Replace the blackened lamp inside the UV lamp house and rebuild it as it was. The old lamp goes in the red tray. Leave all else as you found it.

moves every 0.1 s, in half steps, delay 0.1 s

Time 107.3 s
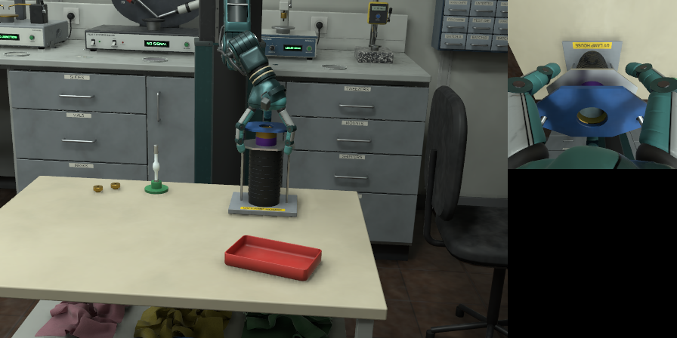C518 R511609647500600499417500556109t500437653i555531653m445531653e491561722

Rt500502500i496498500m504498500
Rt500503500i496498500m499500500
Rt500503500i496498500
Rt500503500i496498500
Rt500503500i496498500
Rt500503500i499500500
Rt500503500
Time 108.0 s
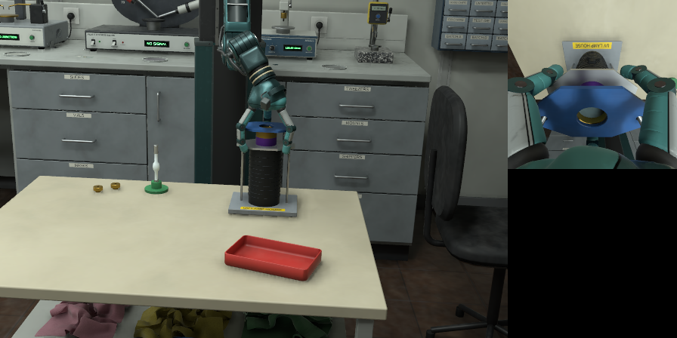C518 R511609647500600499417500556101t500443653i549528653m445532653e491561722

hold
Rt500505500i490494499m510494500
Rt500513499i479488497m520488499
Rt500520498i472484495m529484497
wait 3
R500482502
R500464502
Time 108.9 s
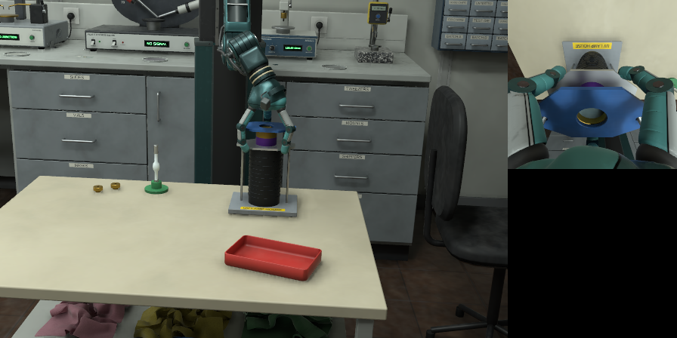C518 R511609647500600499417500556095t500446653i546526652m447531652e491561722

R502450500
R502448502
R500448502
R500446502
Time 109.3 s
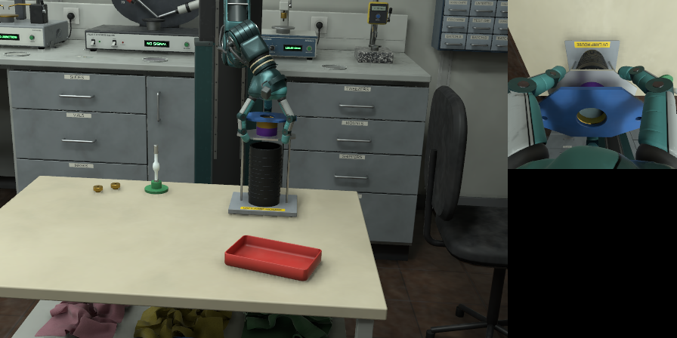C518 R511601647500600499417500556095t500446653i546526652m447531653e492560721

R500446502
R500446502
R496440502
R488434503
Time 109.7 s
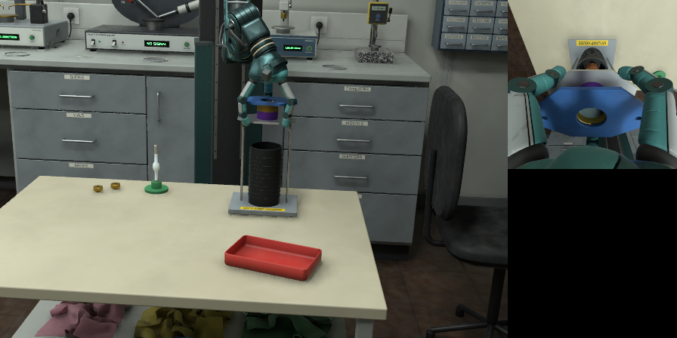C518 R511591647500600499417500556095t500446653i545526653m446531653e492559718

R459452511502508500500i475487494
R430478518502516500500i475487495
R406494525502522498500i475487495
R398498526500522498500i475487495
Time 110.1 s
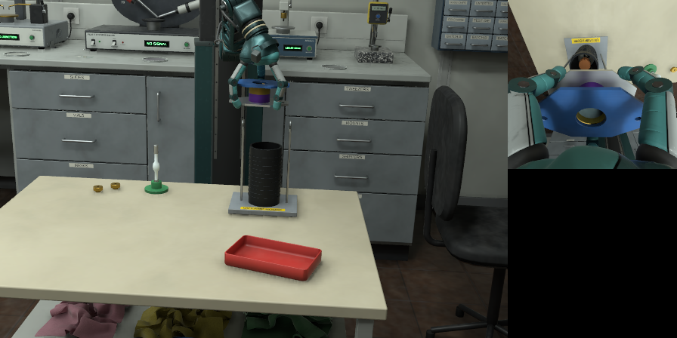C518 R503582649500600500421500561095t500446653i545526653m446531653e489558717

R393506528500522500500i475488494
R395514528500520502500i475488494
R398524526502524502500i475488495
R402534524502526500500i475488495
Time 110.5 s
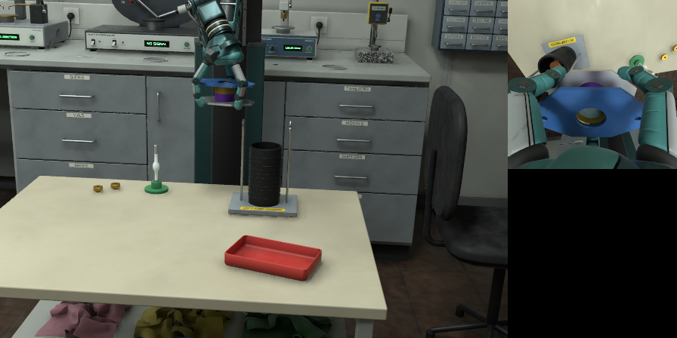C518 R481584654501600499431501573095t500446653i545526652m446531653e479561723

R406542525500526500500i475488495
R406548525500526500500i474488495
R408550523500524502500i474488495
R410550523500524502500i474489495
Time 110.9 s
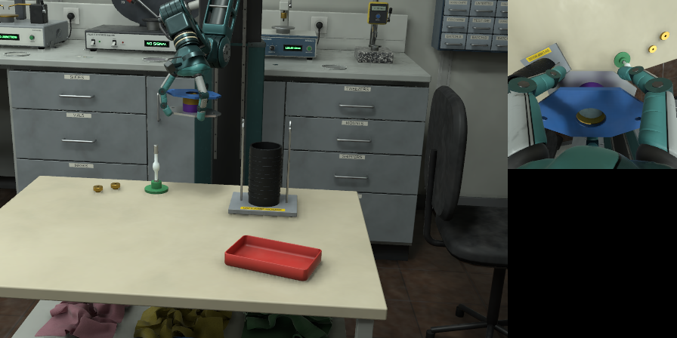C518 R461593659501600500446501584095t500446653i545526652m446531653e473564730

R410550523500524500500i474489495
R410550523500522500500i474489495
R408550523500522502500i474489495
R408550523500524502500i474489495
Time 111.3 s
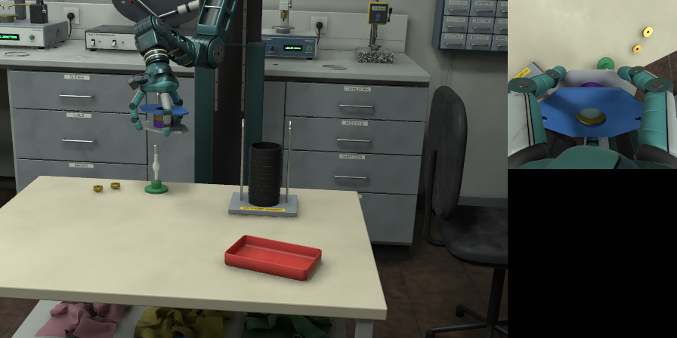C518 R442605664501600500461501592095t500446653i545526652m446531653e467565735

R408550525500524500500i474489494m529483496
R410550525500522500500i474490494
R410550523500522502500i474490495
R412548521500524502500i474490495
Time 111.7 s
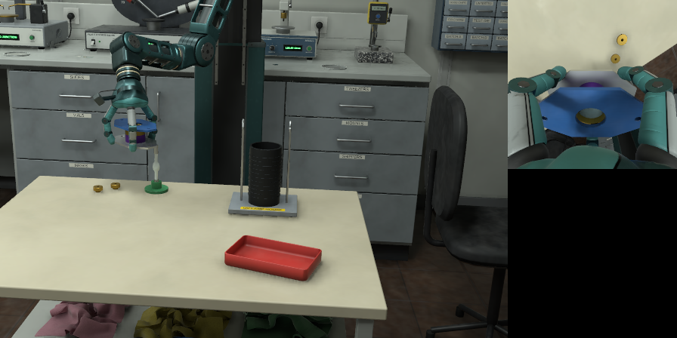C518 R422616669501600500477501597095t500446653i545526652m446531653e461564736

R420542520500522500500i474490495
R434534517500516500500i474490495
R463518509500508502500i473490495
R488502503i473490495
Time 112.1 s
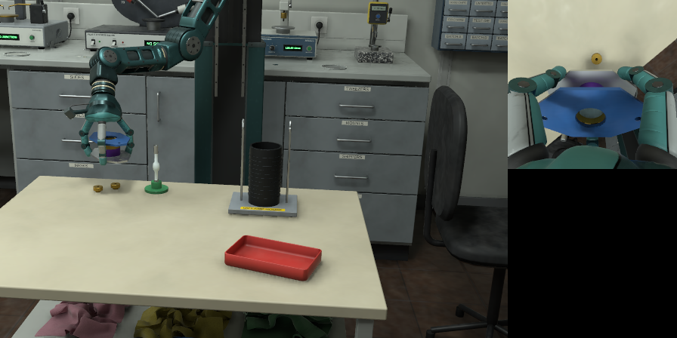C518 R405626673501600500492500600095t500446653i545526652m446531653e452559735

Ri474491495
Ri474491495
Ri474491495
Ri474491495
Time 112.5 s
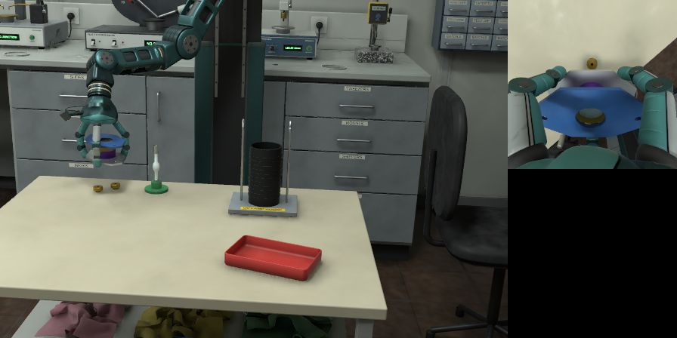C518 R404627673500600500493500600095t500446653i545526652m446531653e451559735

R500500500i474491495m528483497e500506498
R500514500i474491495m528483497e500518498
R502530500i474491495m529483496e498532498
R502540500i474491495m529482496e498540498
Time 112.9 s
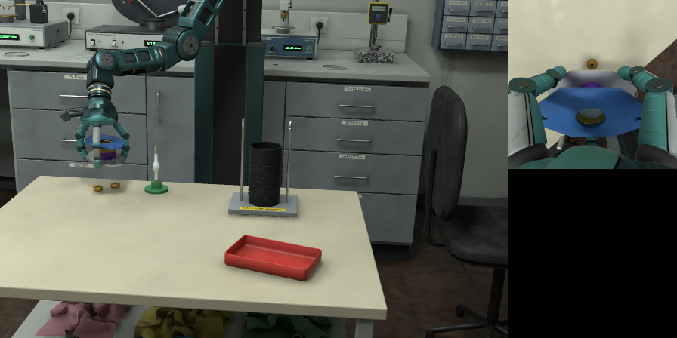C518 R404629673500600500493500600095t500446653i545526652m446531653e451560735

R500538500i474491495m529483496e500542500
R500526500i474492495m528483496e500536500
Ri474492495m528483496e500520500
Ri474492495m528483496
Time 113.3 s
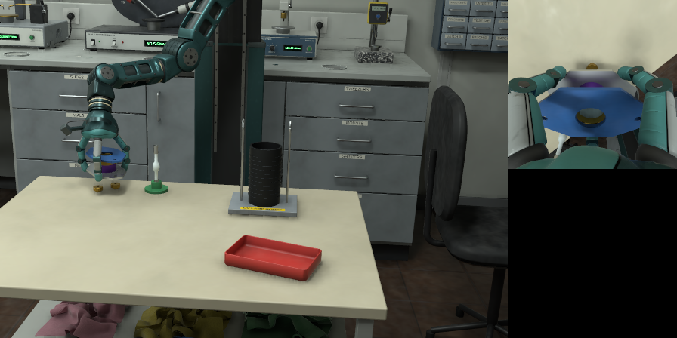C518 R404637673500600500493500600095t500446653i545526652m446531653e451569735

Rt499516497i474492495m529483496
Ri474492495m529482496
Ri474492495m528483496
R500502500t499516498i474492495m528483496
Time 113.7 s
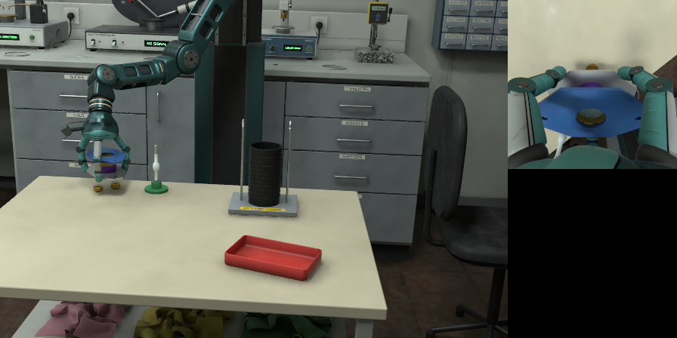C518 R404637673500600500493500600095t500447652i545526652m446531653e451569735

R500518502500502498500t499516498i474492495m528483496
R502532502t499516498i474493495m529482496
R502532502t499516498i474493495m529482496
R502526502t499516498i474493495m528482496
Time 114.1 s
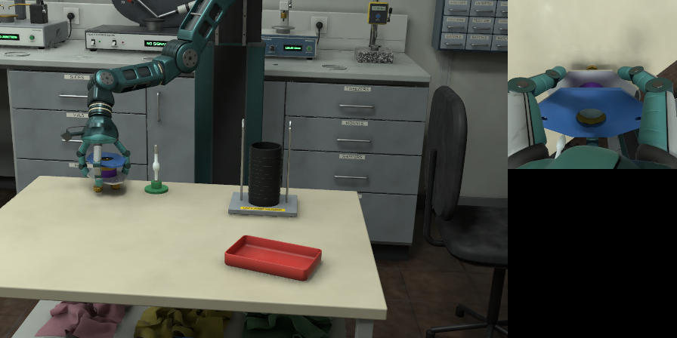C518 R404641674501600500494500600095t500447652i545526652m446531653e450568734

R500520500t499516498i474493495m528483496
R500514500t499516498i474493495m528483496
Rt499516498i474493495m528482496
Rt499516498i474493495m528482496
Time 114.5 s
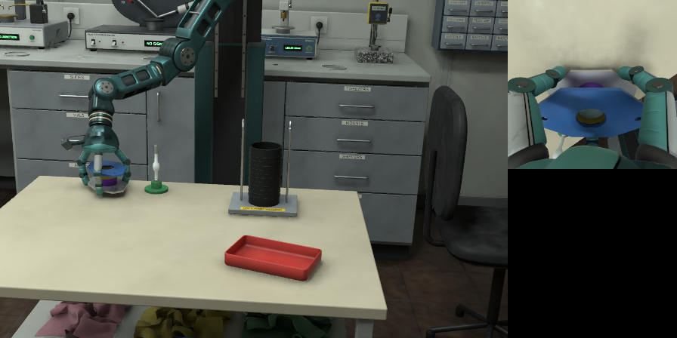C518 R404646673501600500494500600095t500447652i545526652m446531653e449567733

Rt499516498i474493495m529482496
R502500502502500500500t499516498i474494495m529482496
Rt499516498i474494495m529482496
Rt499516498i474494495m529482496
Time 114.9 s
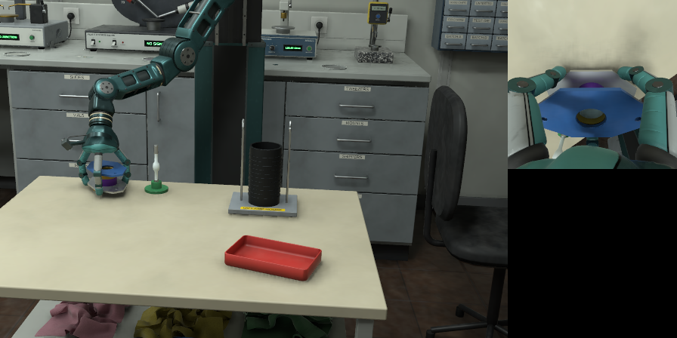C518 R404646673500600500494500600095t500447652i545526652m446531653e449567733

R500504500t499511499i483494498m521487499
R500502500t500503500i495499500m506496500
Rt500499500i501500500m499500500
Rt500499500
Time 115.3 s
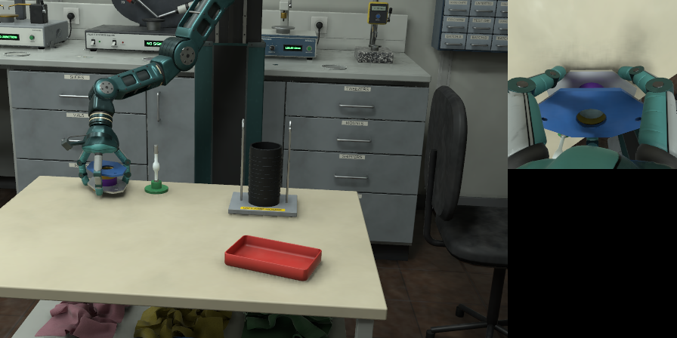C518 R404646673500600500494500600097t500446652i546527653m445532652e449567733

Rt500498500i501501500m499501500
Rt500498500i502501500m499501500
Rt500492500i507504500m495503500
R500498500t500488500i513507500m490506500
R500490500m493504500
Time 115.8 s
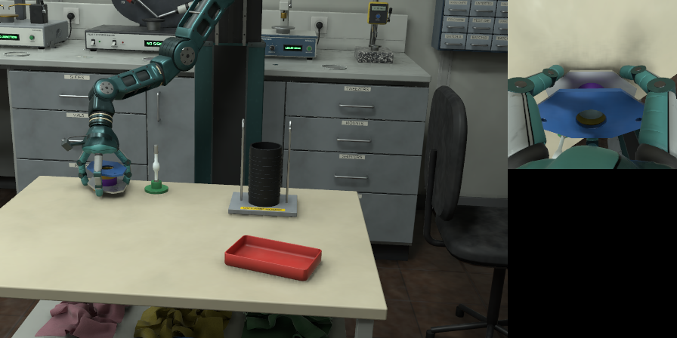C518 R404647674500600500494500600105t500441652i549528653m442533653e449567733

R500468500i506503500m497501500
R500446500m502499500
R500434500m503498500
R502434502m504498500
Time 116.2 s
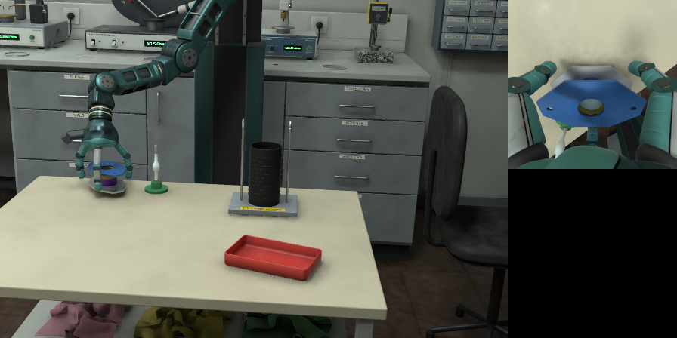C518 R404641673500600500494500600124t500432652i559534653m436537653e451569734

R502436500
R512440497500496500500
R537444491500488500500
R561446487500482500500
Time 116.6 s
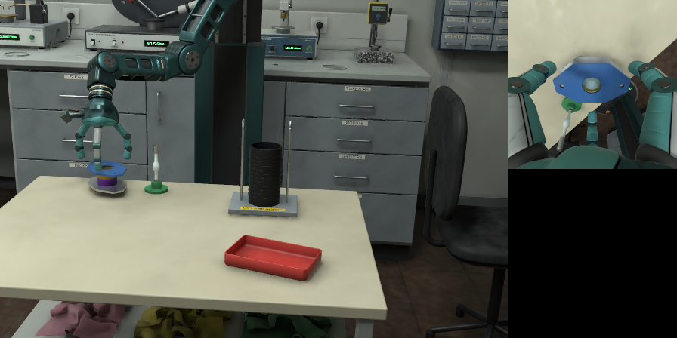C518 R405627673500600500493500600121t500431652i559534653m440535653e452570736

R578440482500478500500
R584436481500476498500
R588436481500474498500
R590442481502474498500
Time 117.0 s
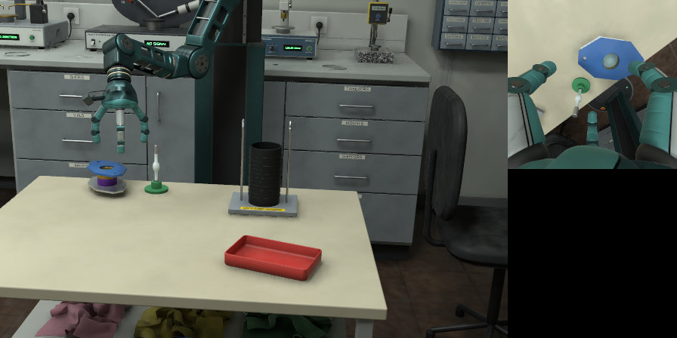C518 R420614670500600499479501598121t500431652i559534653m440535653e459573735

R594450477502476500500
R600460476500476500500
R604474476500474498500
R606484476500472498500
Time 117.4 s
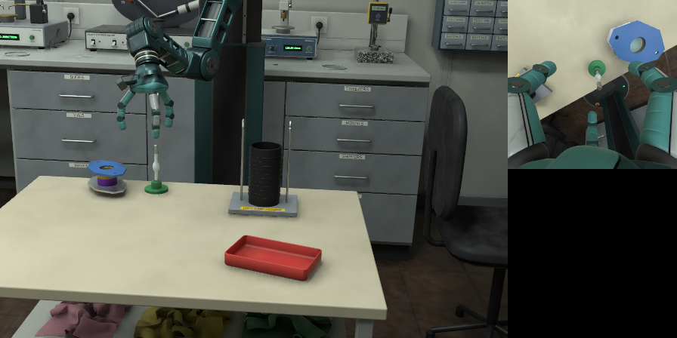C518 R439604666499600500461500592121t500431652i559534653m440535653e465574733

R606494476500472498500
R606498476500474498500
R608500477500474498500
R608500477500474500500
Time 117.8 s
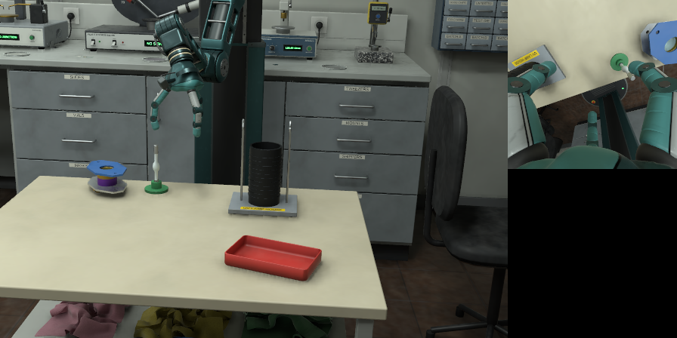C518 R462602661500600500444500583121t500431652i559534653m440535653e473575730

R608500475500474500500
R606498474500476498500
R606500476500476498500
R606500476498474500500
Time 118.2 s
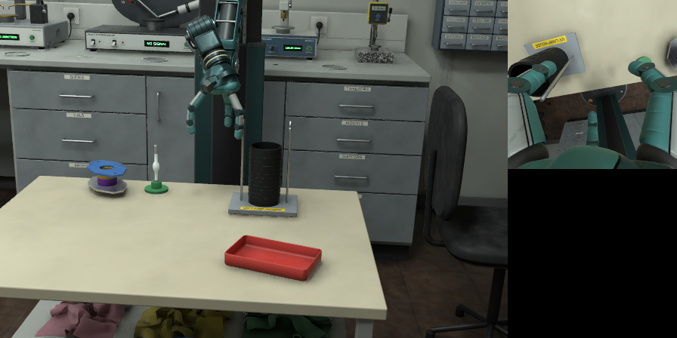C518 R485602656500600500429499571121t500431652i559534653m440535653e481574726

R604500476498472500500
R594506479500474498500
R565522485500484498500
R537532493
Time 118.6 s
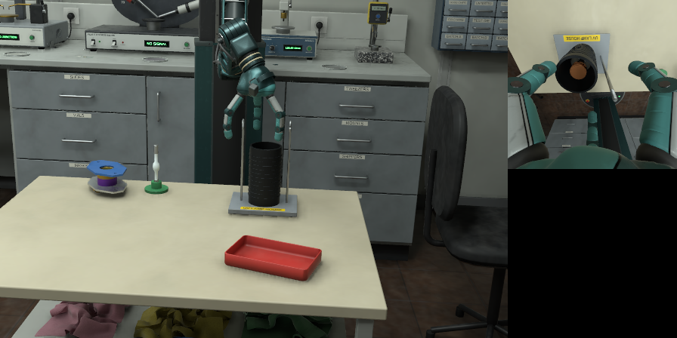C518 R506602651500600500417500556121t500431652i559534653m440535653e490571721

R514522497
hold
hold
R500500500
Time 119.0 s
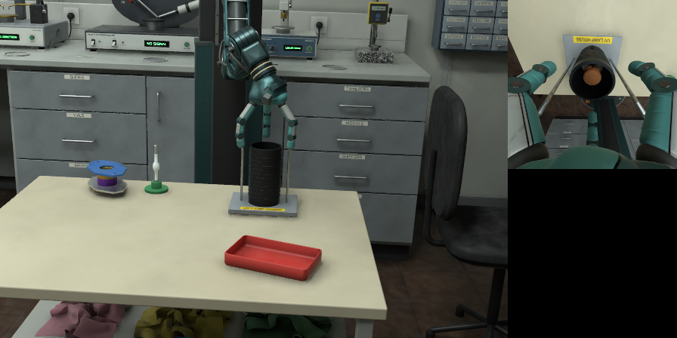C518 R511606650500600500416500554121t500431652i559534653m440535653e492571721

R500498500
R500488500e500488502
R500472500e500472500
R500462500e500462500
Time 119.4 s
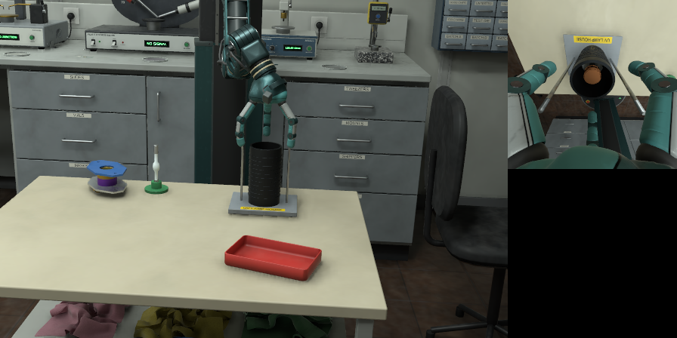C518 R511605650500600500416500554121t500431652i559534653m440535653e492570721

R500466500e500466502
R500480500e500478502
hold
hold
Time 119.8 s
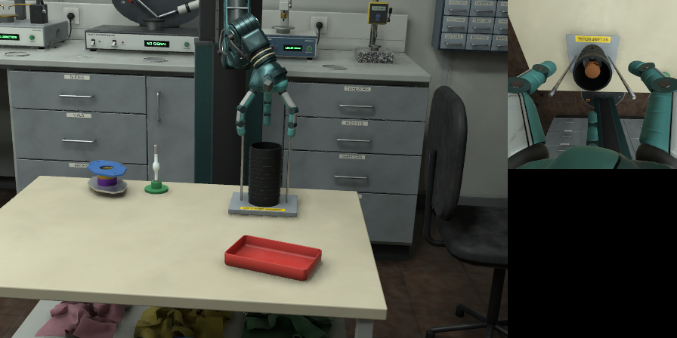C518 R511599650500600500416500554121t500431652i559534653m440535653e492563721

R498530498
R498558496t500506500i495497500m506497500
R500568498t500510500i491495500m510494500
R500556500t500504501i493496501m506496501
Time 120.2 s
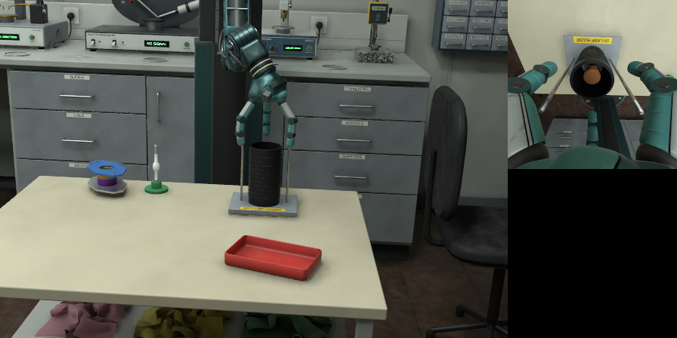C518 R511607649500600500416500554114t500435652i557533653m443533653e491564722

R500534500t500497500i499500500m501500500
Rt500499500i498499500m502499500
Rt500502499
Rt500505500
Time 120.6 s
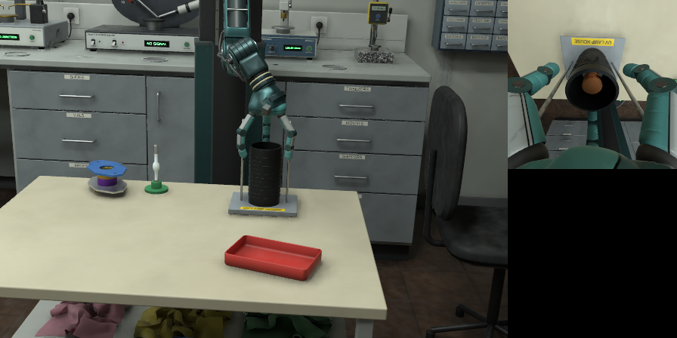C518 R511613649500600500416500554106t500437653i552530653m448530653e491565724

Rt500506500i494496500m506496500
Rt500500501i500500499m500500499
R500502500t500503500i497498500m503498500
Rt500503500i496498500m504498500
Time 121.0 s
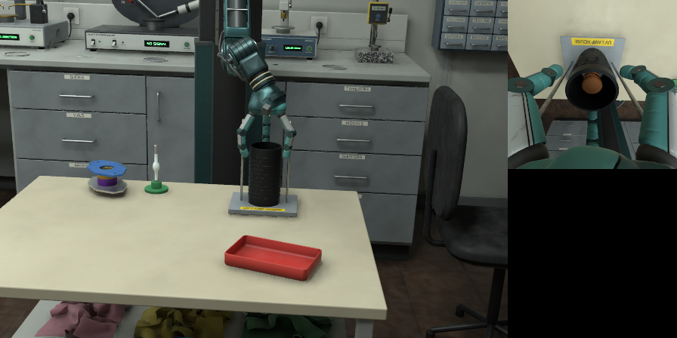C518 R511613649500600500416500554098t500441653i549528652m451528652e491565724

Rt500504500
Rt500503500i496498500m504498500
Rt500504500i496498500m504498500
Ri496498500m504498500
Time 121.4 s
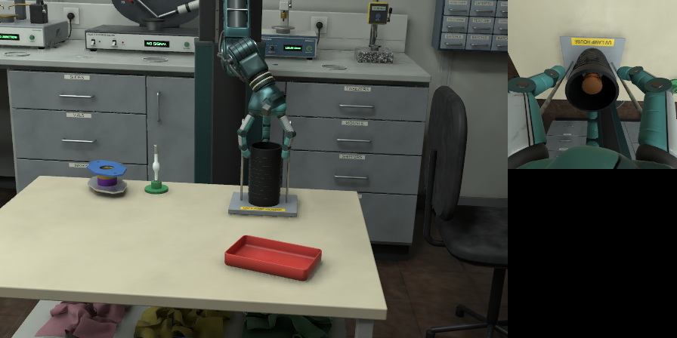C518 R511613649500600500416500554088t500445653i544526653m456526653e491565724

Rt500504500i496498500m504498500
Rt500505500i496497500m504497500
Rt500505500i496497500m501500500
Rt500505500i496497500
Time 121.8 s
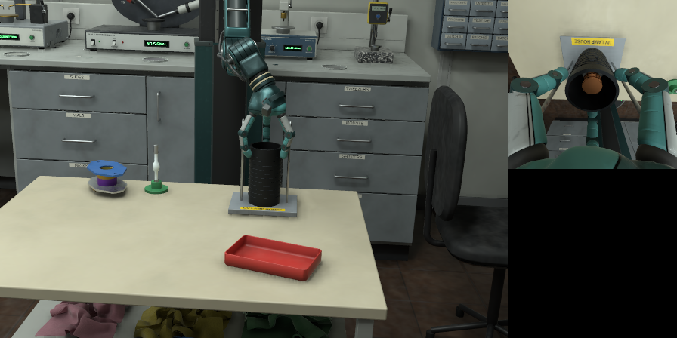C518 R511613649500600500416500554078t500451653i540523653m459524653e491565724

Rt500505500i500500499
Rt500501500i498499500m502499500
Rt500508499i489493498m512493498
Rt500515497i479488495m521488495
Rt500519495i475486492m525486493
hold
R502476500
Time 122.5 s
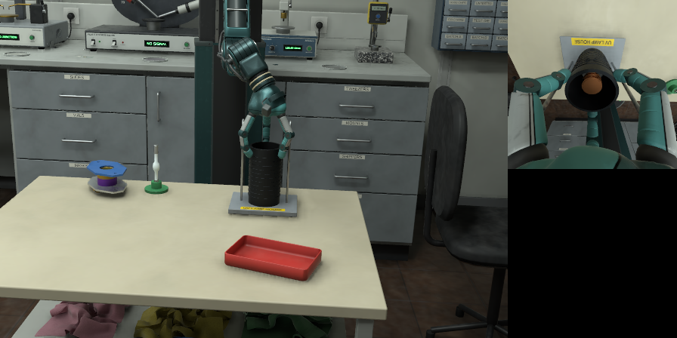C518 R511613649500600500416500554073t500455652i538522652m460523652e491565724

R502442502
R500412500
R500398500
R500394500
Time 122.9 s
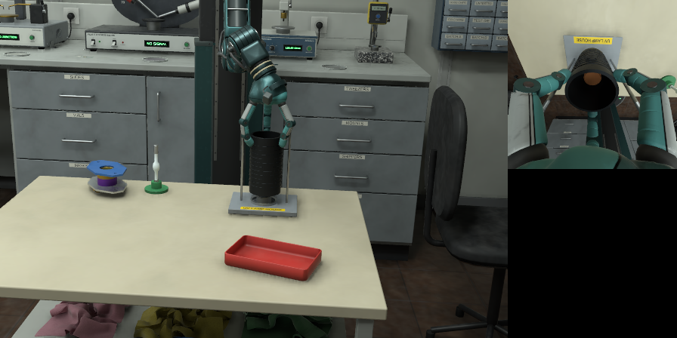C518 R511604650500600500416500554073t500455652i538522652m460523652e492564722

R500396500
R500404500
R500412498
R499436488
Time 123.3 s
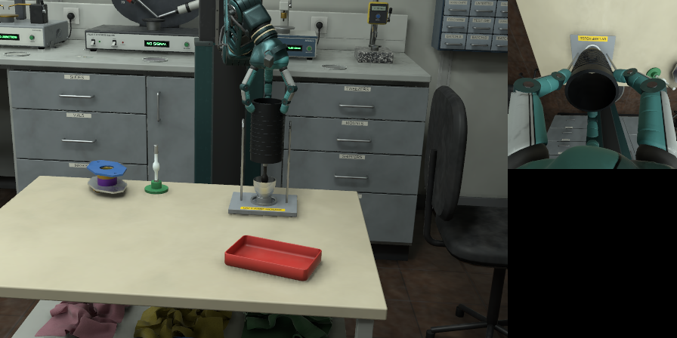C518 R511583649500600500416500554073t500455652i538522652m460523652e492559715

R496464470
R497488442
R499498414
R519516417
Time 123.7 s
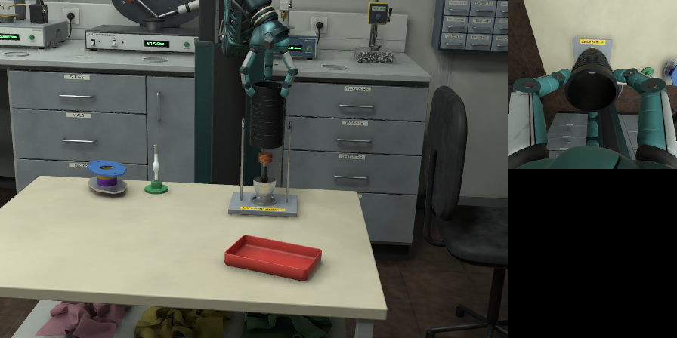C518 R511574643500600500416500554073t500455652i538522652m460523652e492552708

R542534445
R566550481
R580558506
R587564521
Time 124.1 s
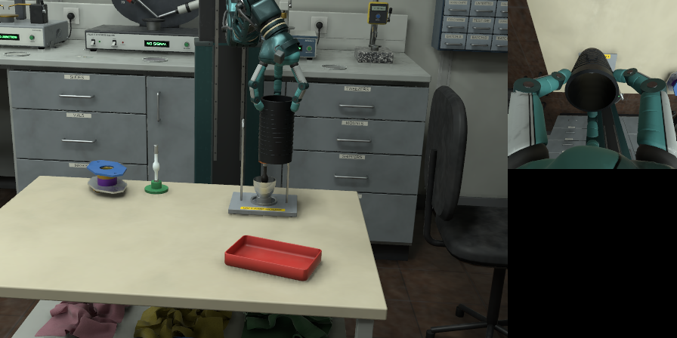C518 R518581631500600501416500554073t500455652i538522652m460523652e496545702

R588564525i476488493m524487493
R586562523
R584564523i476488493m524487493
R577568520i476488493m524487493
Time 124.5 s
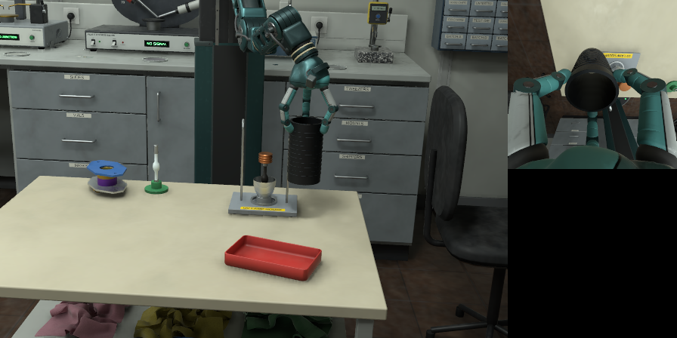C518 R537595635500600500416500554073t500455652i538522652m460523652e505549707

R565572517i476488493m524487493
R541568511i476488493m524487493
R516558505i476488493m524487493
R500542500i476488493m524487493
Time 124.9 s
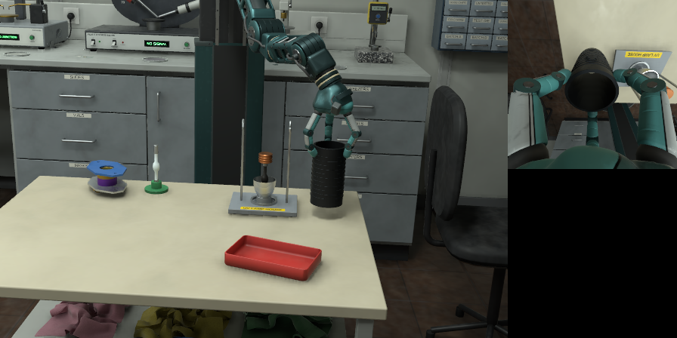C518 R550610638500600501416499554073t500455652i538522652m460523652e511549709

R498528500i476488493m524487493
R498512500i476488493m524487493
R500502500i476488493m524488493
Ri476488493m524488493
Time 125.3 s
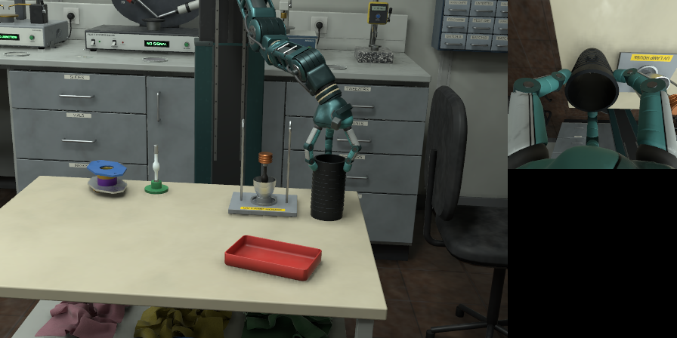C518 R550617638500600500416500554073t500455652i538522652m460523652e511549709

Ri476488493m524488493
R498504502t500516496i478489493m522489494
R498502502t500507499i490495498m510495498
R498500502t500499500i500500501m500500501
Ri501501500m499501500
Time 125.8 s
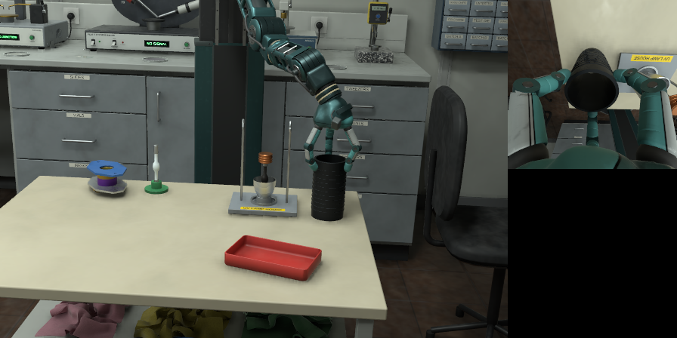C518 R550617638500600500416500554074t500454652i538522652m460523652e511549708

Rt500499500i501501500m499501500
Rt500499500i502501500m498501500
Rt500497500i503502500m497502500
Rt500491500i509505500m492504500
R500492500t500499500i496498500m503498500
R500470500t500501500i490494500m510494500
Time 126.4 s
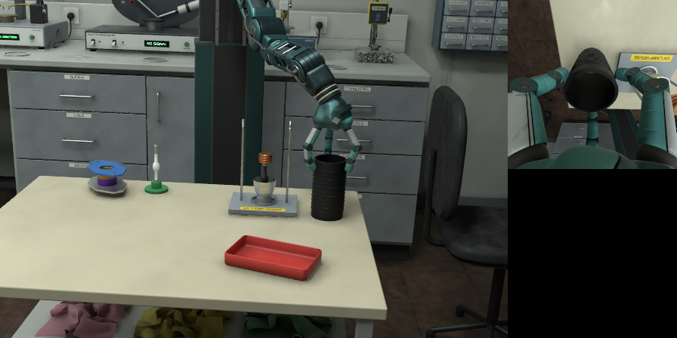C518 R550617638500600500416500554085t500448652i543525653m455526653e511549709

R500450500t500501500i490494500m510494500
R496446502t500498500i494496500m510494500
R488454505t500506499i495497498m505497498
R459470513t500516498i486492495m513493496
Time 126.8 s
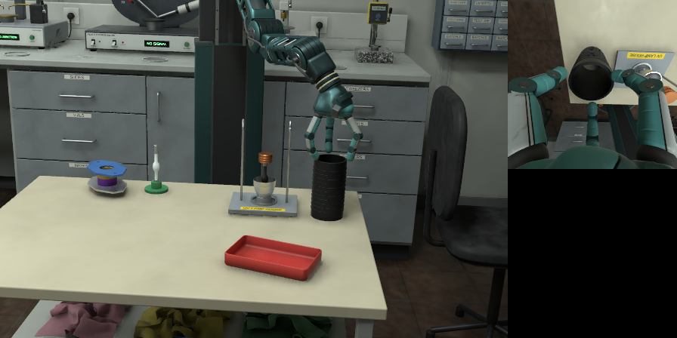C518 R550609638500600500416500554072t500448652i535520653m464521653e511550710

R428480518t500523496i478488492m519489493
R406484525t500500501i499499501m502499501
R399484528t500497502m496502503
R395484530t500501502i509505504
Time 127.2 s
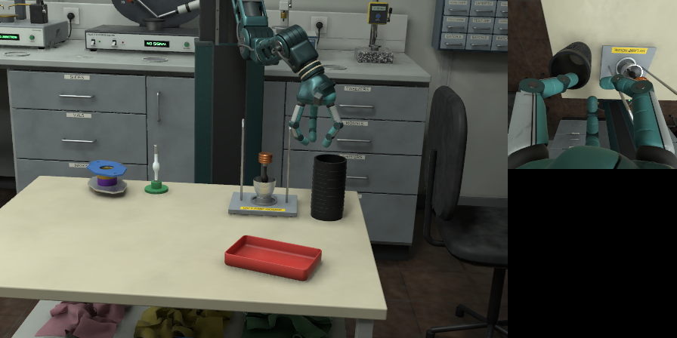C518 R537604642500600499416501554038t500465650i519511648m479512649e504557714

R399484530t500504501
R412486525t500505500
R430488521t500503499i496498499m504498499
R461494511t500510497i487493496m513493496
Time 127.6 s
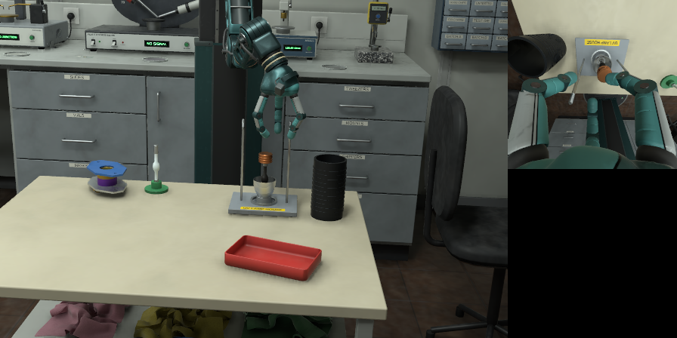C518 R516600648501600499416501554050t500465653i528516652m472516652e494563720

Rt500503500i498499500m502499500
Rt500499501i505503502m495503502
hold
hold
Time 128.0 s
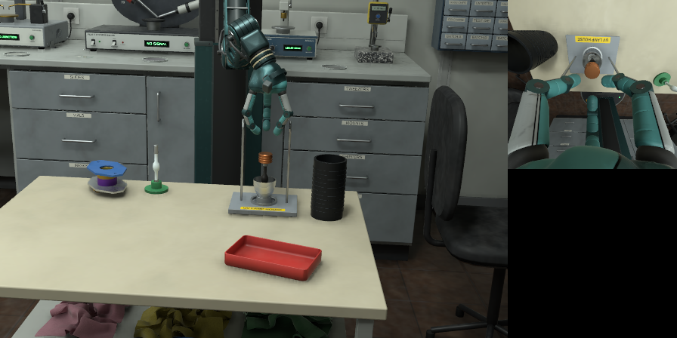C518 R511599650500600500416500554040t500469652i524514651m476514651e492563721

R500502500
R498522500
R498546500
R500562500
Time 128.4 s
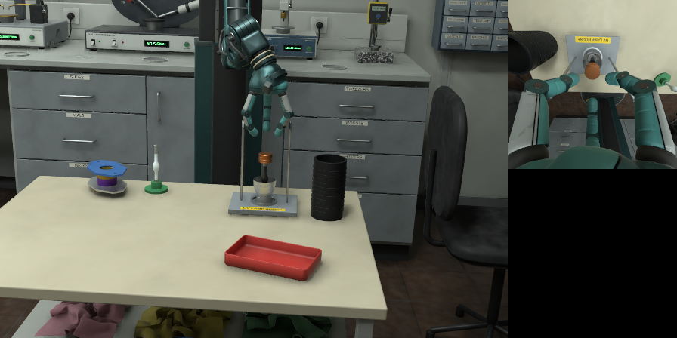C518 R511601649500600500416500554048t500468652i528516653m472516653e492564722

R500562498
R500554498
R500542500
R500524502
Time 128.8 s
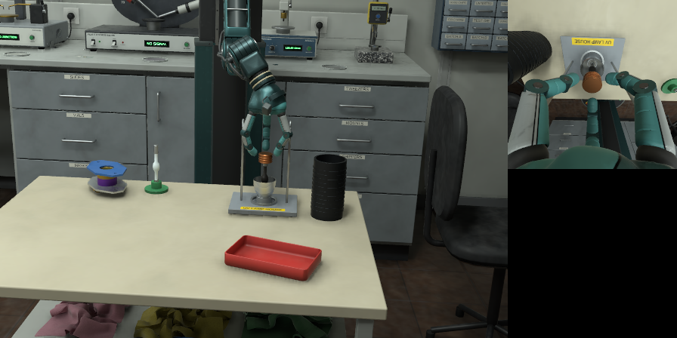C518 R511613649500600500416500554048t500468652i528516653m472516653e491565724

hold
R500500500
hold
Rt500502500i497498500m503498500
R500502500t500505500i495497500m505497500
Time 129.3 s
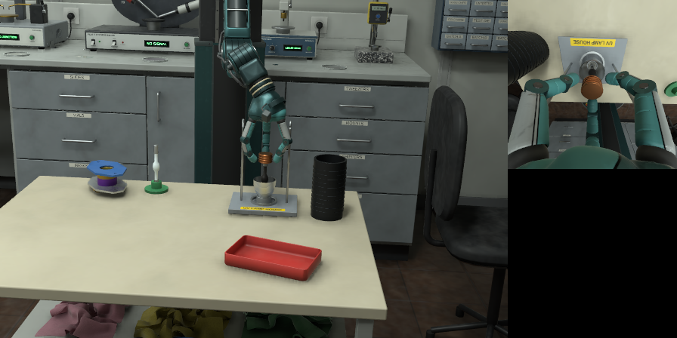C518 R511616649500600500416500554048t500468652i528516653m472516653e491565724

hold
R500502500t500505500i495497500m505497500
Rt500505500i495497500m505497500
Rt500504500i495497500m505497500
